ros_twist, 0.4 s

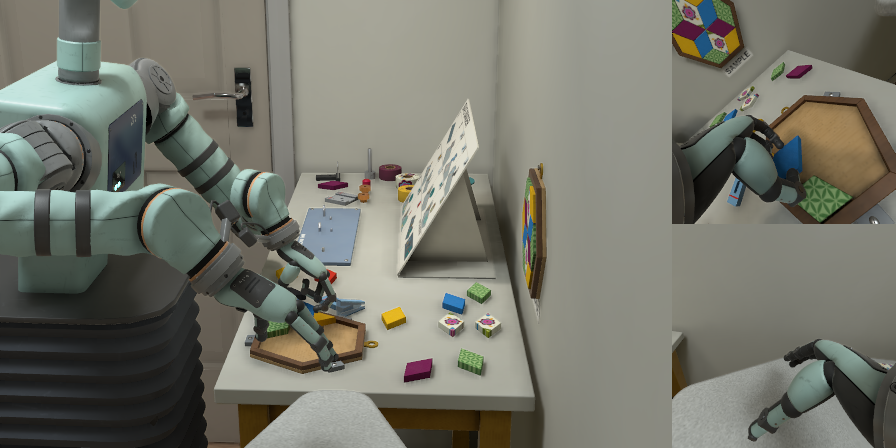R 421 -463 203, 22 36 -91, 85 -53 0, 81, tips 13 -10 103, 18 89 104, 3 90 105. L 376 -24 41, -15 -14 -98, -99 0 15, 20, tips 14 -16 91, 14 -61 92, 5 -38 53. Base. Camera 562 -1456 705, -9 94 -34, 100 8 -2

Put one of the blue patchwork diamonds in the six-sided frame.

right_twist: {linear: {x: 0.000, y: 0.000, z: 0.000}, angular: {x: 0.00, y: 0.00, z: 0.00}}
right_gripper: {position: 0.081}
right_thumb: {thumb_x: 0.000, thumb_y: 0.000, thumb_z: 0.000}
right_index: {index_x: 0.000, index_y: 0.000, index_z: 0.000}
right_middle: {middle_x: 0.000, middle_y: 0.000, middle_z: 0.000}
left_twist: {linear: {x: -0.007, y: -0.017, z: -0.017}, angular: {x: 0.00, y: 0.00, z: -0.06}}
left_gripper: {position: 0.005}
left_thumb: {thumb_x: 0.000, thumb_y: 0.000, thumb_z: 0.000}
left_index: {index_x: 0.000, index_y: 0.000, index_z: 0.000}
left_middle: {middle_x: 0.000, middle_y: 0.000, middle_z: 0.000}
cmd_vel: {linear: {x: 0.000, y: 0.000}, angular: {z: 0.000}}
